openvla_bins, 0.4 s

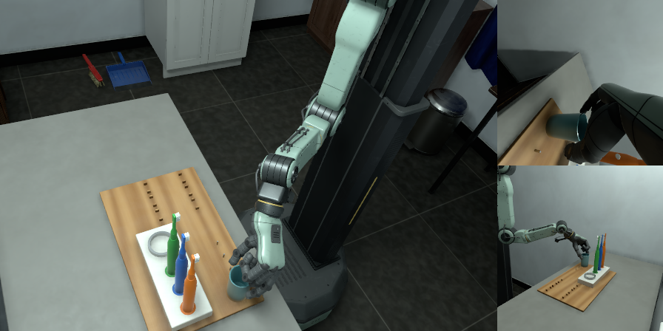R -12 258 995, -63 67 39, 42 72 -55, 46, tips 19 12 148, 20 101 150, 8 52 90, -13 48 80. Camera 1836, 15 -66 -74

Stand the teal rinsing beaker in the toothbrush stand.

128 129 130 128 128 128 73 128 133 128 128 122 128 128 128 128 128 128 128
